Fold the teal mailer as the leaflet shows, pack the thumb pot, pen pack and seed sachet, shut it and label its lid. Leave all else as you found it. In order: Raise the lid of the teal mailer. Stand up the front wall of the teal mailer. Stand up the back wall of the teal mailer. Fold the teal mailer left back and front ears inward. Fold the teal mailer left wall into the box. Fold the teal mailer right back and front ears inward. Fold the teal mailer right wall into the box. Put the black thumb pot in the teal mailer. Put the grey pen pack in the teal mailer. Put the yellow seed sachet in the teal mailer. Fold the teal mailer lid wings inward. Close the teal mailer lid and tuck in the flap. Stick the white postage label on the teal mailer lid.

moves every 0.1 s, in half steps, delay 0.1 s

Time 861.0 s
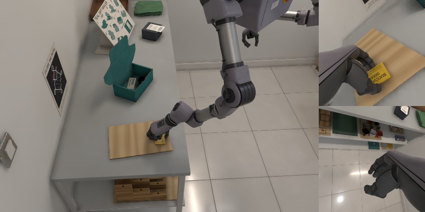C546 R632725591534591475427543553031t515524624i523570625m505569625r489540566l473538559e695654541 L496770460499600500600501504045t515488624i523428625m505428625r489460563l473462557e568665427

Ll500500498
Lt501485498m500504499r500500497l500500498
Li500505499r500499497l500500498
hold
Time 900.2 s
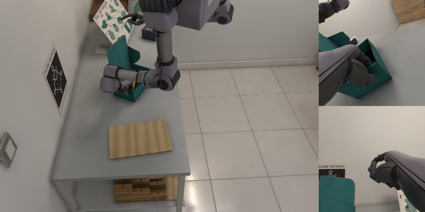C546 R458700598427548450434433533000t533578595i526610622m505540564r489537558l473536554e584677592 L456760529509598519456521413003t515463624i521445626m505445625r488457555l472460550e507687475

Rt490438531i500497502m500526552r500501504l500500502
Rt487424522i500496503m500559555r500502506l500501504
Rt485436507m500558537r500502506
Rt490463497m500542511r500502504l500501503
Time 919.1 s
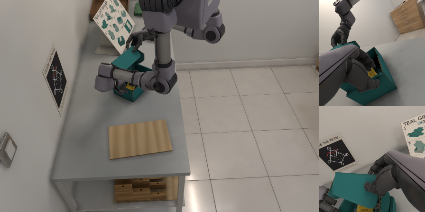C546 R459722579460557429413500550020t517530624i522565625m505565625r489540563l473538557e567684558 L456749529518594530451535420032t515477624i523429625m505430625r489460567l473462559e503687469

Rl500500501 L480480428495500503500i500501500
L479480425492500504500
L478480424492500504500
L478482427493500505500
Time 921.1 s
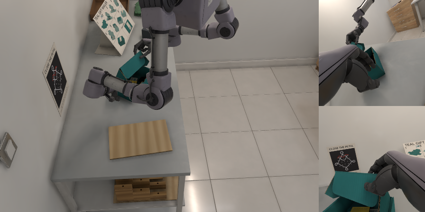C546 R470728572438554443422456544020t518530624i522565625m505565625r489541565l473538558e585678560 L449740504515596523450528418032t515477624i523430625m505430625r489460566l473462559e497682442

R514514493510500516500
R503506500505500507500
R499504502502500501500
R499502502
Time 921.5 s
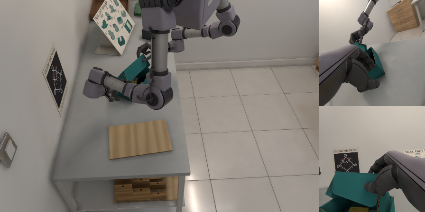C546 R473731570432550447428444540021t518529624i522565625m505565626r489541565l473538558e586678564 L449740504515596523450528418032t515477624i523430625m505430625r489460566l473462559e497682442

hold
R500504500502500501500
R508512494508500512500
R516522490515500520500
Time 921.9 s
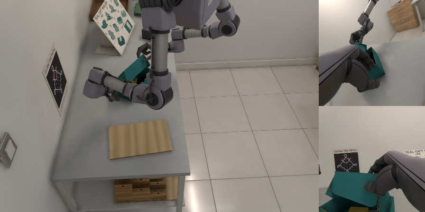C546 R474731569431549447429442540021t518529624i522565625m505565626r489541565l473538558e586678564 L449740504515596523450528418032t515477624i523430625m505430625r489460566l473462559e497682442

R517528489518500525500
R516530490518500528500
R516530490518500528500
R515532492518500525500
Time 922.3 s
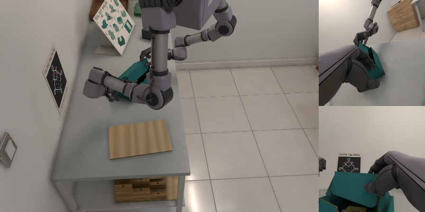C546 R477737567422541453441425531022t517529624i522565626m505566626r489541565l473538558e583680567 L449740504515596523450528418032t515477624i523430625m505430625r489460566l473462559e497682442

R512532492518500525500
R509530495516500524500
R505518497510500516500
hold
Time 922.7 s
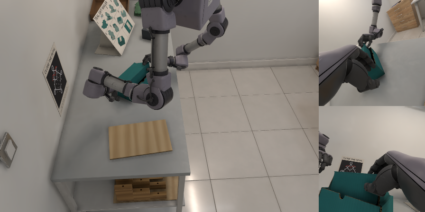C546 R480743566415532457456413522022t517528624i522565626m505566626r489541565l473538558e574683571 L449740504514596523450528418032t515477624i523430625m505430625r489460566l473462559e498682442

hold
hold
R498502499498504490500i500499500
R500502497494508482500t499500500m500499500
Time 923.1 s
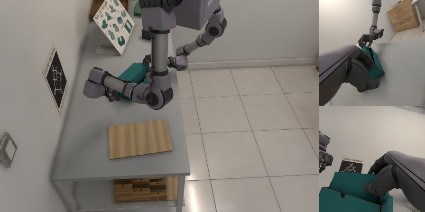C546 R480743566415532458456413522023t517528624i522565626m505566626r489541565l473538558e572684572 L449740504515596524450528418032t515477624i523430625m505430625r489460566l473462559e498682442

R502500494492508478500t501500500i500501500m500501500
R502498494492510475500t500499500
R501498496492510475500i500501500
R501500496491510477500t499499500i500501500m500500499
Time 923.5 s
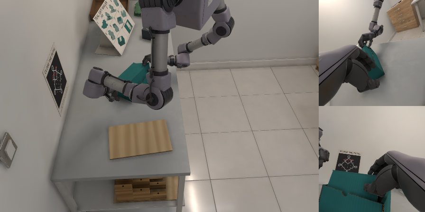C546 R481743565419545461443423530026t517527625i522567626m505569627r489541565l473538558e580681566 L449740504515596524450528418032t515477624i523430625m505430625r489460566l473462559e497682442

R501500496491510477500t500497500i500503500m500501499
R502500494492510475500t500494500i501507500m500505499
R501500496492510475500t499491500i501509500m500508499r500500501l500500501
R501500496492510478500t499489500i501511500m500511499
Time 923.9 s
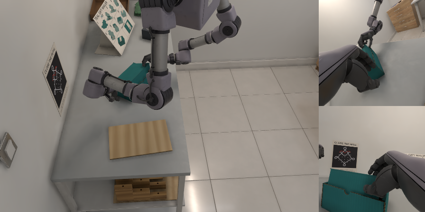C546 R481744564426557463433437539035t517523625i523571626m505574626r489541565l473538558e587677560 L449740504515596524450528418032t515477624i523430625m505430625r489460566l473462559e497682442

R500500497496506486500t499492500m500510499
Rm500505500
Rr500499500
Rm500497501
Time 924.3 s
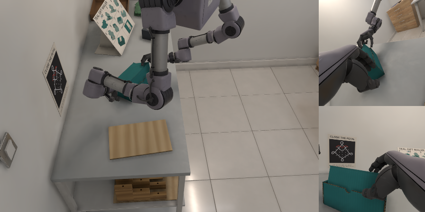C546 R481744564430562464429444543054t516514625i524580626m505584625r489540566l473538559e589675554 L449740504515596523450528418032t515477624i523430625m505430625r489460566l473462559e497682442

Rm500496500
Rm500496500
Rm500496500
R498500499m500496500
Rm500496500
Rm500495500
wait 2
R501506496495500493500m500496499
R502510494490500487500
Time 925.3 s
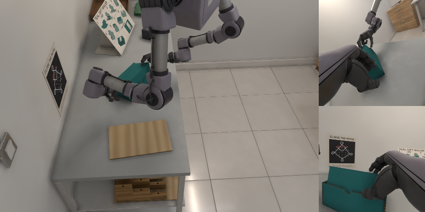C546 R481743564430562465429444543053t515513625i524580626m505581626r489540566l473538559e589675554 L449740504515596524450528418032t515477624i523430625m505430625r489460566l473462559e497682442

R502512494490498484500
R503510497492498485500
R501506498495500491500
Rm500498500
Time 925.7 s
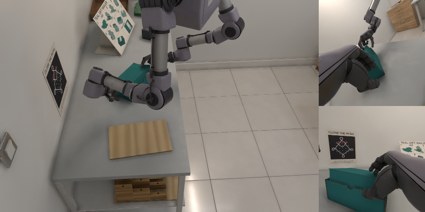C546 R481746563436566460424454546052t515513625i524580626m505579625r489540566l473538559e588674550 L449740504515596524450528418032t515477624i523430625m505430625r489460566l473462559e497682442

hold
Rm500499500
R501502498498500499500
R503506497497500495500
R503512497493500489500m500499500
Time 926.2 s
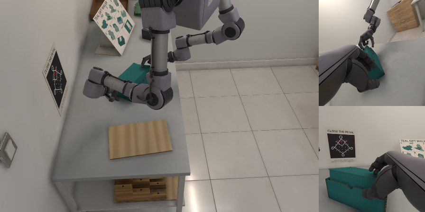C546 R482746562437567459423456546052t515513625i524580626m505580625r489540566l473538559e588674549 L449740504515596524450528418032t515477624i523430625m505430625r489460566l473462559e497682442

R503514497492500488500
R501512498493500489500
R501506498496500492500
R501502498
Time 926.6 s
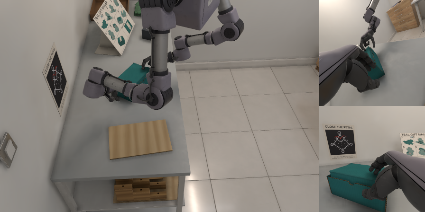C546 R482748562443569456420464548052t515513625i524580626m505580625r489540566l473538559e586674546 L449740504515596524450528418032t515477624i523430625m505430625r489460566l473462559e497682442

hold
hold
R501510498
R503516500
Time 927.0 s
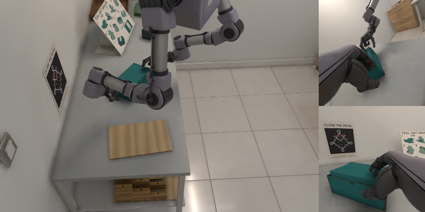C546 R482748562444570456419466548053t515513625i524580626m505581625r489540566l473538559e586674545 L449740504515596524450528418032t515477624i523430625m505430625r489460566l473462559e497682442

R503518500
R501516498
R501510498
R500504500
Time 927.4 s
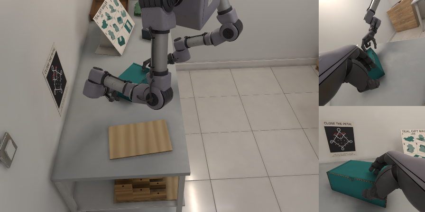C546 R483752562444570456419466548052t515513625i524580626m505581625r489540566l473538559e585675547 L449740504515596523450528418032t515477624i523430625m505430625r489460566l473462559e497682442

hold
hold
R501486498 L510494479488480498500
R504468501 L519486459479460498500
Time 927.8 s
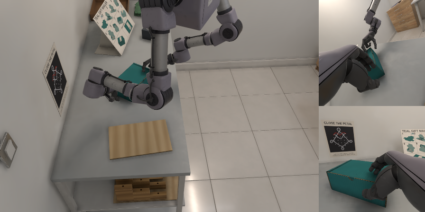C546 R483752562444570456419466548052t515513625i524580626m505580625r489540566l473538559e585675548 L449740504515596523450528418032t515477624i523430625m505430625r489460566l473462559e497682442

R521446502m500501500 L528484448475454495500
R538426508 L524482452475454495500
R546414510 L525482455475454495500
R545420509 L524484452474454497500
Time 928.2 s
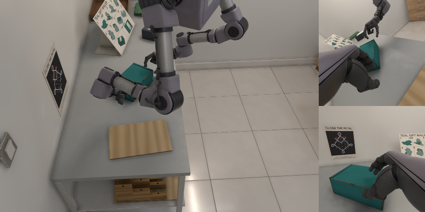C546 R487741563444570456419466548052t515513625i524580626m505580625r489540566l473538559e592669543 L453737494513599510479513403032t515477624i523430625m505430625r489460566l473462559e508674428

R526450506 L523484454474454497500
R507482501 L523482454474452497500
L519482453474454497500
L520484454475456495500
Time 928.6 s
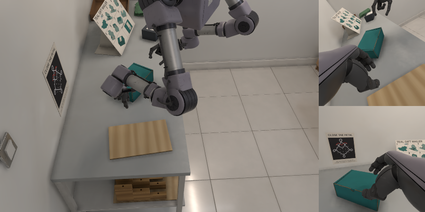C546 R493730564444570456419466548052t515513625i524580626m505580625r489540566l473538559e600662541 L459733483515599496515494401032t515477624i523430625m505430625r489460566l473462559e518664418

L521486453475454495500
L521484453474454497500
L521484453474454497500
L521486453473454495500
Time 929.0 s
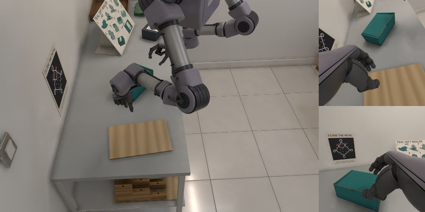C546 R493730564444570456419466548052t515513625i524580626m505580625r489540566l473538559e600663541 L464729472522596485547476415032t515477624i523430625m505430625r489460566l473462559e527657414

R500500500 L521486450473454495500
L520486454474456497500
L512492471484474497500
hold
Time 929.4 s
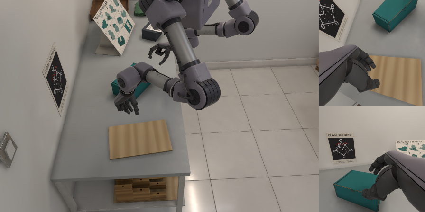C546 R493730564444570456419466548052t515513625i524580626m505580625r489540566l473538559e600663542 L469726462532592476571460442032t515477624i523430625m505430625r489460566l473462559e535653414

hold
hold
B499499499
B496493492
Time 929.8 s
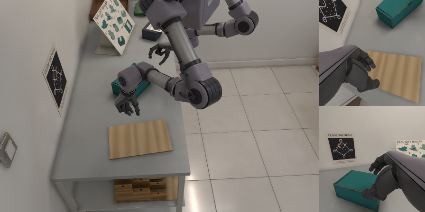C546 R493730564444570456419466548052t515513625i524580626m505580625r489540566l473538559e600663541 L469726461534591475573458446032t515477624i523430625m505430625r489460566l473462559e535652414

B491482480
B484469467
B478458456
B474452448
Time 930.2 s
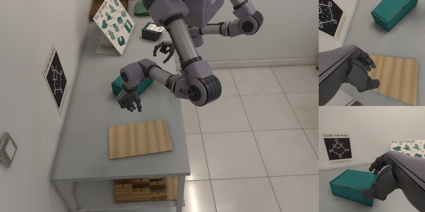C546 R502730571441570459422466553052t515513625i524580626m505580625r489540566l473538559e608663542 L472725469532591473569458442032t515477624i523430625m505430625r489460566l473462559e536653419

B472449444
B471449443
B473452447
B478460457
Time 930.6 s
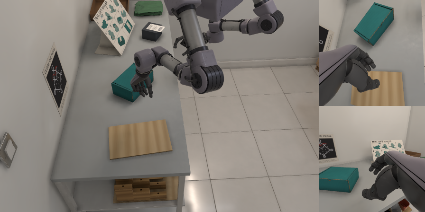C546 R533730589435570469432466565052t515513625i524580626m505580625r489540566l473538559e632663543 L486726493528591468559458431032t515477624i523430625m505430625r489460566l473462559e540653433

B484469467
B490482479
hold
hold
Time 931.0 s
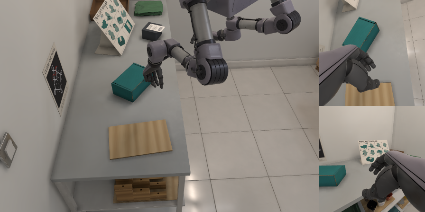C546 R554730597433570476439466572052t515513625i524580626m505580625r489540566l473538559e647663541 L498726507524591465551458425032t515477624i523430625m505430625r489460566l473462559e545653442

hold
hold
hold
hold
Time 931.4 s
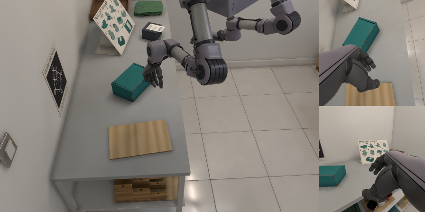C546 R553730597433570476439466572052t515513625i524580626m505580625r489540566l473538559e647663541 L497726506524591465551458425032t515477624i523430625m505430625r489460566l473462559e544653442

R500502500 L500502500
R500510500e500510500 L500510500e500510500
R500526500e500526500 L500526500e500526500
R500540500e502540501 L500540500e502540501
R500550500e500546506 L500550500e506548505
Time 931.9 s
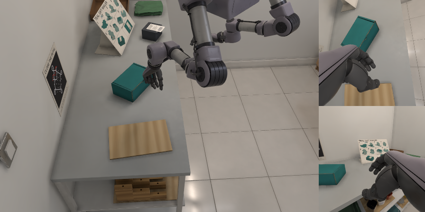C546 R553734597433570476439466572052t515513625i524580626m505580625r489540566l473538559e647665541 L497730506524591465551458425032t515477624i523430625m505430625r489460566l473462559e545655442

R500550500e500544506 L500550500e506546505
R500542500e502540501 L500542500e503542503
R500538500e501538498 L500536500e500538500
R500540500e500540500 L500538500e500540500
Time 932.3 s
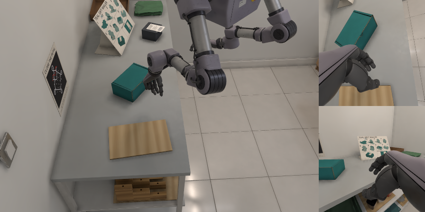C546 R553744597432570476439466572052t515513625i524580626m505580625r489540566l473538559e647675542 L497740506524591465551458425032t515477624i523430625m505430625r489460566l473462559e546665443

R500540500e500540500 L500540500e500540500
R500538500e501538498 L500540500e500540500
R500538500e501538498 L500538500e498540499
R500530500e500536494 L500530500e495534493
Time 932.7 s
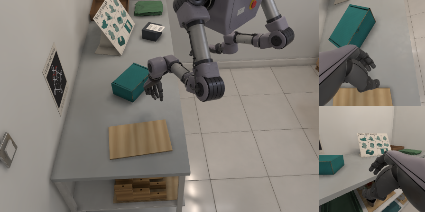C546 R553753597433570476439466572052t515513625i524580626m505580625r489540566l473538559e647684542 L497749506524591465551458425032t515477624i523430625m505430625r489460566l473462559e546674443

R500516500e499524492 L500516500e492522491
hold
hold
hold
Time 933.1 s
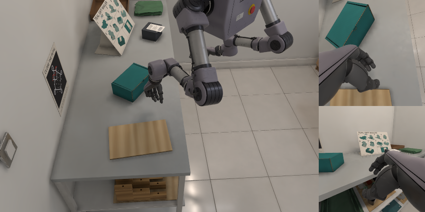C546 R553756597433570476439466572052t515513625i524580626m505580625r489540566l473538559e647689541 L497752506524591465551458425032t515477624i523430625m505430625r489460566l473462559e544679441

hold
R499500507503500500500
R485498545515502504500t500504500i500496500m500496500
R472494589528502508500t500507500i499493500m500493500
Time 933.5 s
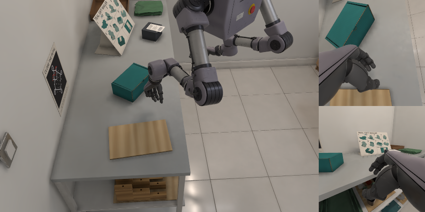C546 R553756598432570478440464571052t515513625i524580626m505580625r489540566l473538559e647689541 L497752506524591465551458425032t515477624i523430625m505430625r489460566l473462559e544679442

R465494609533502507500t499510500i499490500m500490500
R465494609533502507500t499510500i499494500m500495500
R467494608535504508500t500504500i499494500m500495500
R467494611535504508500t500504500m500496500
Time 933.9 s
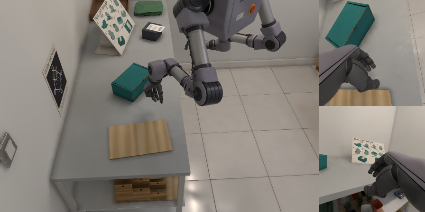C546 R544755622427569496443444561033t515524625i523571626m505571625r489540566l473538559e647699559 L497752506524591465551458425032t515477624i523430625m505430625r489460566l473462559e544679442

R467494611533502507500t501506498i500495499m500496499
R465494609533502507500t500501500i500499500m500499500
R467494608535502508500t500501500m500499500
R467494608533504510500t500498501m500500501
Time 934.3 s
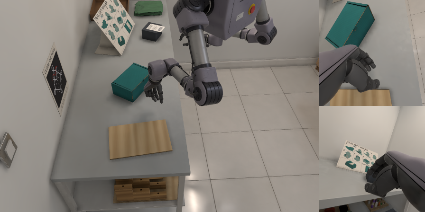C546 R537753647424563514448427545025t515527624i522567625m505568625r489540566l473538559e645705584 L497752507524591466551458425032t515477624i523430625m505430625r489460566l473462559e544679442

R466492612533504510500
R464494608533502507500
R456498602530502507500
R451502589525502508500
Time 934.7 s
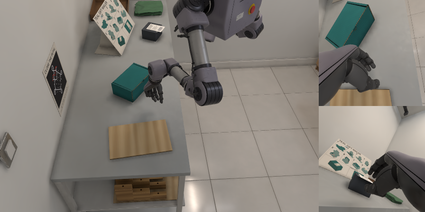C546 R528752671420552530454415526027t515526625i522568626m505567626r489540566l473538559e633708604 L497752506524591465551458425032t515477624i523430625m505430625r489460566l473462559e544679442

R467502548513502503500
R490502512
hold
hold
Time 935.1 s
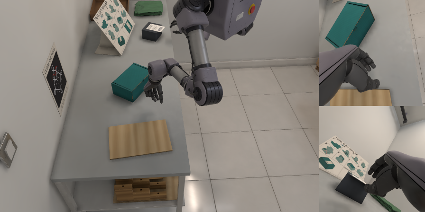C546 R522752681419547535457412519027t515526625i522568626m505567626r489540566l473538559e621708614 L497752506524591465551458425032t515477624i523430625m505430625r489460566l473462559e544679442

hold
hold
R500502500
hold
hold
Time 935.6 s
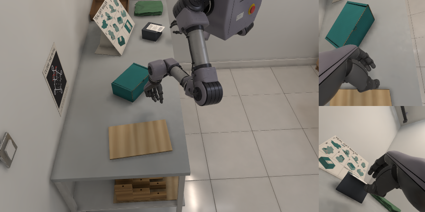C546 R522752681419547535457412519027t515526625i522568626m505567626r489540566l473538559e621708614 L497752506524591465551458425032t515477624i523430625m505430625r489460566l473462559e544679442

R500502500
hold
hold
R475510511
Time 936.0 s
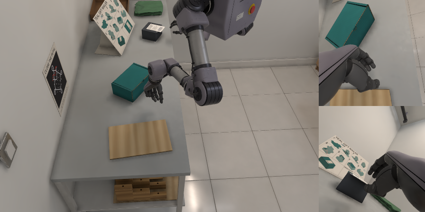C546 R522752681419547535457412519027t515526625i522568626m505567626r489540566l473538559e620708614 L497752506524591465551458425032t515477624i523430625m505430625r489460566l473462559e544679442

R452518523
R445516525
R454512521
R463506516
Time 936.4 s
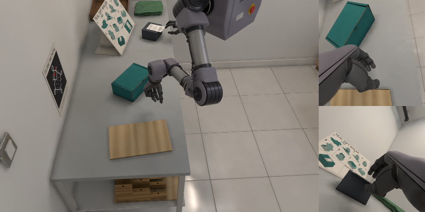C546 R513755685419547535457412519027t515526625i522568626m505567626r489540566l473538559e610708619 L497752507524591465551458425032t515477624i523430625m505430625r489460566l473462559e544679442

R466502516
R467500514
R468500513
R482500509
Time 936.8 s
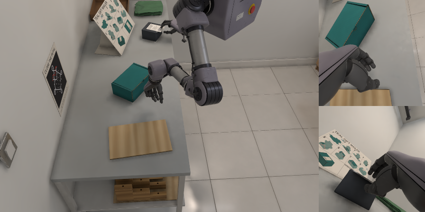C546 R505756688419547535457412519027t515526625i522568626m505567626r489540566l473538559e600705624 L497752506524591465551458425032t515477624i523430625m505430625r489460566l473462559e544679442

R495500503
hold
hold
L500500500
hold
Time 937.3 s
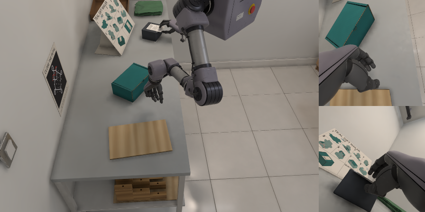C546 R504756689419547535457412519027t515526625i522568626m505567626r489540566l473538559e597704625 L497752506524591465551458425032t515477624i523430625m505430625r489460566l473462559e544679442

Rt500505500i500495500m500496500
Rt500506500i499493500m500494500
Rt500506500
Rt500506500i499493500m500494500
Rt500505500i499493500m500494500
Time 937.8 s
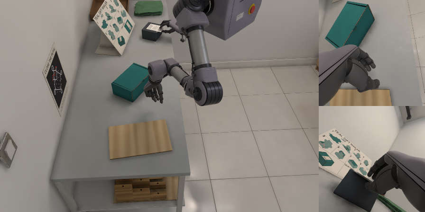C546 R504756689419547535457412519015t515532625i522561626m505562626r489540566l473538559e597704625 L497752506524591465551458425032t515477624i523430625m505430625r489460566l473462559e544679442

Rt500505500i499493500m500494500
Rt500506499i499493499m500494499
Rt500506499m500494499
Rt500505500i500498499m500495500
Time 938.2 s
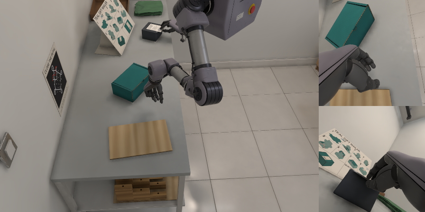C546 R504756689419547535457412519002t515538625i521554626m505555625r489540566l473538559e597704625 L497752506524591465551458425032t515477624i523430625m505430625r489460566l473462559e544679442

Rt500504499i500496499m500499499
Rt501509497i499494498m500497498r500501498l500500499
Rt502515494i499491497m500494496r500500497l500500497
hold
